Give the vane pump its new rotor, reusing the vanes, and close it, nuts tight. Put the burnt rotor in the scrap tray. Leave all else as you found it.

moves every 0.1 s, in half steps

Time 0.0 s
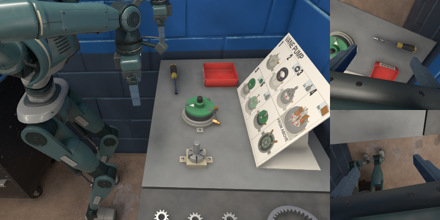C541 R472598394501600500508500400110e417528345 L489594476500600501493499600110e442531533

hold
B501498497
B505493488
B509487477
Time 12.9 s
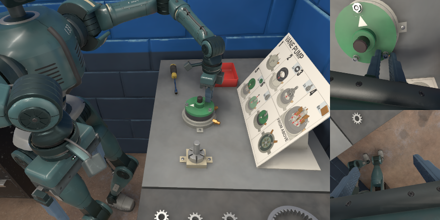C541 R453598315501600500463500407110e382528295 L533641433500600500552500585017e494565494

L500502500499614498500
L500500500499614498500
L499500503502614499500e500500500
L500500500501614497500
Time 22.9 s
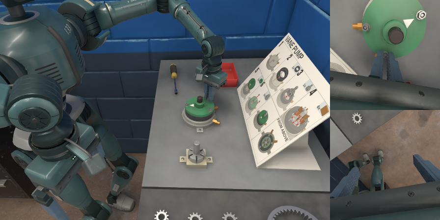C541 R453598316501600500463500407110e382528295 L533640434500600500426500568009e494563494

L499500498498386501500
L499500498498386501500e499490498
L499500498499394503500
L499500498501434502500
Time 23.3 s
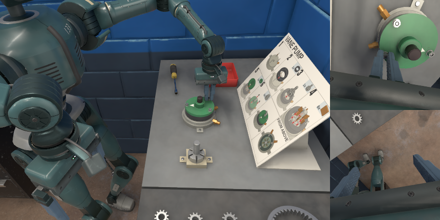C541 R453598316501600499463500407110e382527295 L533640434500600500401500489009e494561493

hold
hold
hold
L499500498500500500510
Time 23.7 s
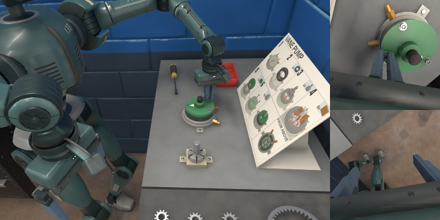C541 R453598316501600500463500407110e382528295 L533640434500600500402500479009e495561493

L499500498500500500508
hold
hold
L501500502500528500500
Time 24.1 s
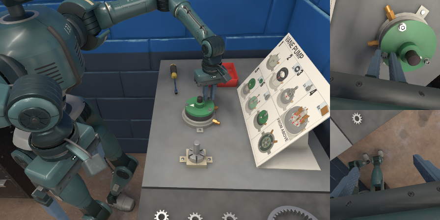C541 R453598315501600500463500407110e382528295 L533640433500600500402500479017e495561493

L501500502499574498500
L500500500499604498500e498502505
L500500500500612500500
L500500500500614500500
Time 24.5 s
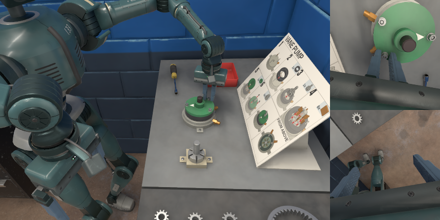C541 R453598315501600500463500407110e382528295 L533640433500600500411500546017e494562493

L500500500500614500500e501506502
L500500500500614500500
L502500499499614498500e499502503
L501502502499614498500
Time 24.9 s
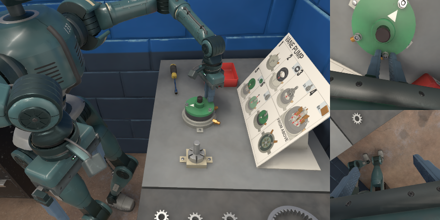C541 R453598315501600500463500407110e382528295 L533640434500600500478500598017e494563494

L500500500499614498500
L500500500502614499500e500502500
L498500501502616499500
L500498500499614498500e499500503
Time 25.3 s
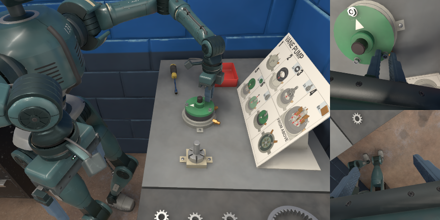C541 R453598315501600500463500407110e382527295 L533640434500600500561500579017e494564494

L500500500499614498500
L500500500500614500500
L500500500502614499500e501502497
L500502500499614498500
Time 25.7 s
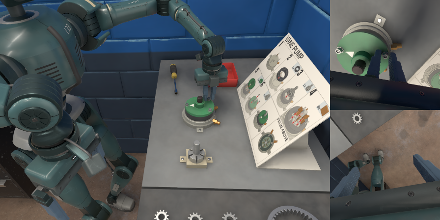C541 R453598315501600500463500407110e382528295 L533640434500600500600500504017e494565495

L500500500499614498500
L500500500499614498500e500500500
L500500500499614498500
L500500500502614499500
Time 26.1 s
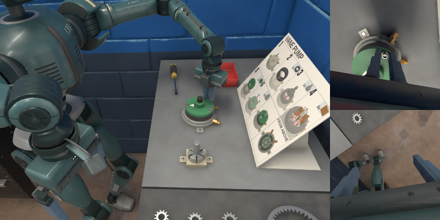C541 R453598315501600500463500407110e382528295 L533640434500600500568500426017e494566495

L500500500502614499500e501502497
L500500500499614498500
L500500500499614498500e499500503
L500500500500588500483
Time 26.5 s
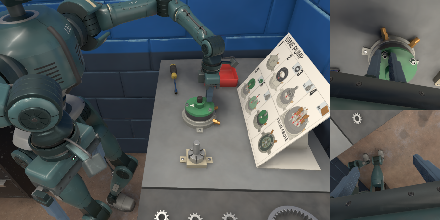C541 R453598316501600500463500407110e382528295 L533641434500600500487500401017e494567495

L501500497500542500500
L500500500
hold
L500500500500474500500
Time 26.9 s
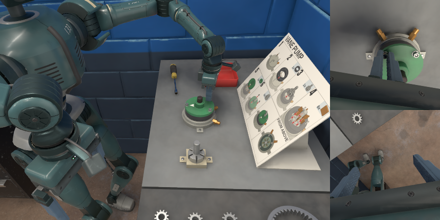C541 R453598316501600500463500407110e382528295 L533640434500600500469500405009e494567495

L500500500500428500500
L500500500500396500500e501496497
L499500498498386501500
L499500498499386503500e501496497
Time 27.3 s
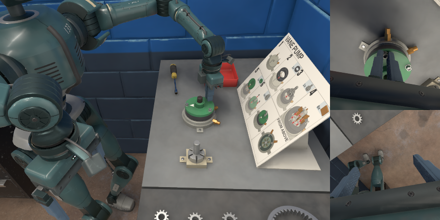C541 R453598315501600500463500407110e382527295 L533640434500600500536500407009e494566495

L499500498499386503500
L499500498501386502500e499492498
L499500498501386502500
L499500498501386502500
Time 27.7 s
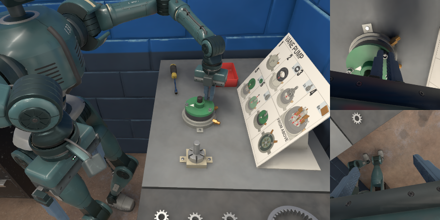C541 R453598316501600500463500407110e382528295 L533640434500600500595500468009e494565495

L499500498500386500500e500498500
L499500498498386501500
L499500498498386501500e501494497
L499500498499386503500
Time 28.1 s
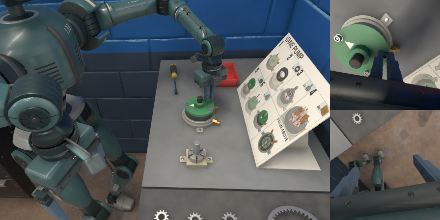C541 R453598316501600499463500407110e382527295 L533640434500600500586500552009e494565495

L499500498499386503500
L499500498498386501500e501496497
L499500498500386500500
L499500498501384502500e501492496
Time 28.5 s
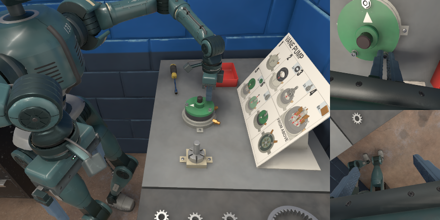C541 R453598316501600499463500407110e382527295 L533640434500600500516500599009e494564494

L499500498499386503500
L499500498498386501500
L499500498498386501500e500496500
L499500498498386501500
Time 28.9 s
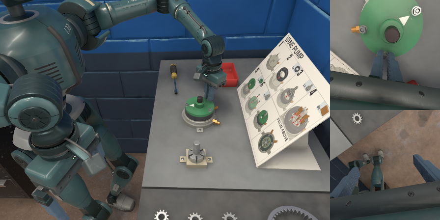C541 R453598316501600499463500407110e382527295 L533640434500600500434500575009e494563494

L499500498498386501500e501490496
L500500500499386503500
L499500498501386502500
L499500498500412500500
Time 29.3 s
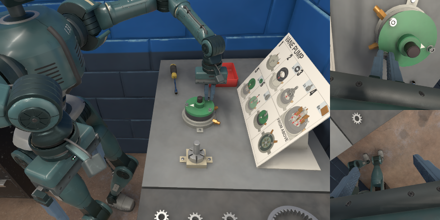C541 R453598315501600500463500407110e382528295 L533640434500600500400500498009e494561493

L499500498500458500500
hold
hold
L500500500500500500510
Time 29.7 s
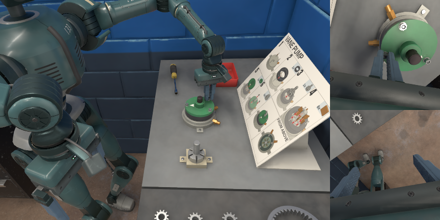C541 R453598316501600500463500407110e382528295 L533640434500600500402500479009e495561493

L500500500500500500508
hold
hold
L500500500500510500500
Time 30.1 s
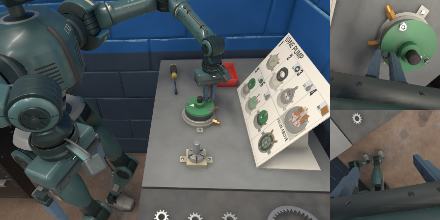C541 R453598315501600500463500407110e382528295 L533640434500600500402500479017e495561493

L500500500500550500500e500500500
L500500500500592500500
L500500500499610498500e499500503
L500502500499612498500
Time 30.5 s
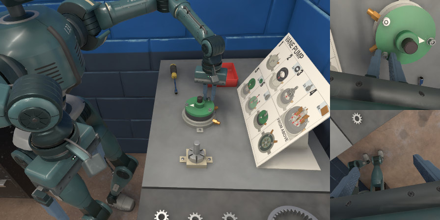C541 R453598315501600500463500407110e382528295 L533640434500600500407500537017e494562493

L500500500500614500500
L501500502500614500500e501508502
L501500502499614498500
L500500500499614498500e500500500
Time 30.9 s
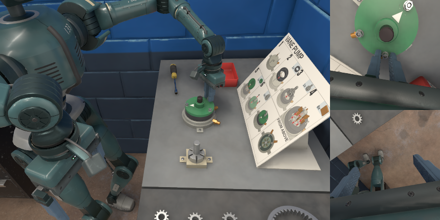C541 R453598315501600500463500407110e382527295 L533640434500600500468500595017e494563494

L500500500502614499500
L501500497502614499500
L500500500500614500500e499502503
L498500501500616500500
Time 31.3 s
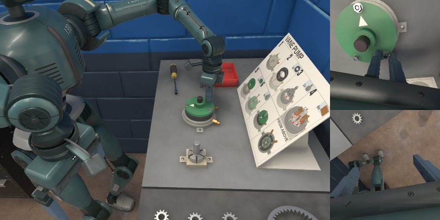C541 R453598315501600500463500407110e382528295 L533640434500600500552500586017e494564494

L500500500499614498500
L500502500499614498500e499502503
L500500500499614498500
L500498500502614499500
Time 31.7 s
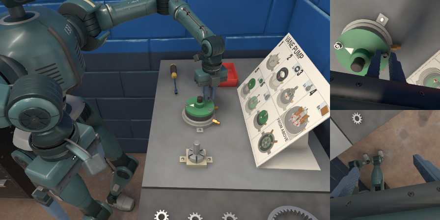C541 R453598315501600500463500407110e382528295 L533640434500600500599500515017e494565495

L500500500502614499500e500502500
L500500500499614498500
L500500500499614498500
L500502500500614500500e500502500
